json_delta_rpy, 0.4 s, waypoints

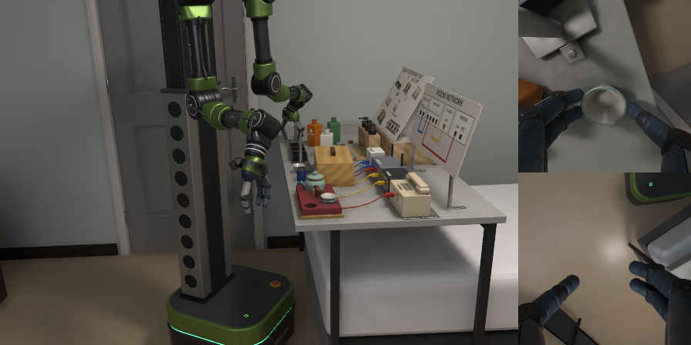R 395 -447 111, 0 0 -100, 4 100 0, 59, tips 0 -39 145, 12 37 146, -12 37 147. L 36 599 37, 0 9 -100, -100 3 0, 48, tips 0 33 146, 12 -32 147, -12 -32 147. Base. Camera 1064 -1633 654, -46 83 -31, 88 47 -4

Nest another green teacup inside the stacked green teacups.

{"right": {"position": {"x": -0.1, "y": 0.2, "z": 0.2}, "rotation": {"roll": 0.1, "pitch": 0.0, "yaw": 0.0}, "thumb": {"thumb_x": 0.0, "thumb_y": 0.6, "thumb_z": 0.1}, "index": {"index_x": 0.0, "index_y": 0.3, "index_z": 0.0}, "middle": {"middle_x": 0.0, "middle_y": 0.3, "middle_z": 0.0}}, "left": {"position": {"x": -0.2, "y": 0.0, "z": 16.3}, "grip": 0.25, "thumb": {"thumb_x": 0.0, "thumb_y": -12.0, "thumb_z": -3.0}, "index": {"index_x": 0.0, "index_y": 9.0, "index_z": -2.0}, "middle": {"middle_x": 0.0, "middle_y": 10.4, "middle_z": -2.1}}, "base": {"forward": 0.0, "left": -0.1, "turn_left": 0.0}}
